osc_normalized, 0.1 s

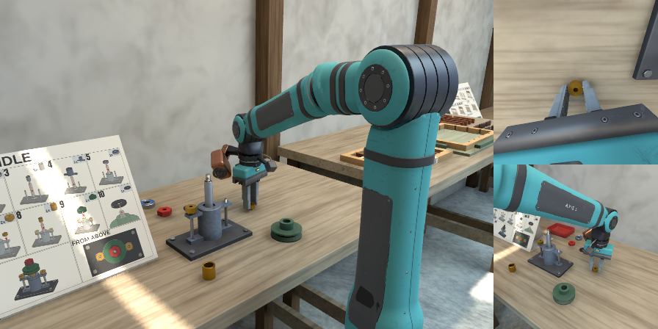R 579 -67 21, 0 0 -100, -35 94 0, 27. Base. Camera -326 541 489, 80 -52 -31, -55 -84 0

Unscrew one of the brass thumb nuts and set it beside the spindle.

[0.000, 0.000, 0.000, 0.000, 0.000, 0.000, 0.24, 0.000, 0.000, 0.000]
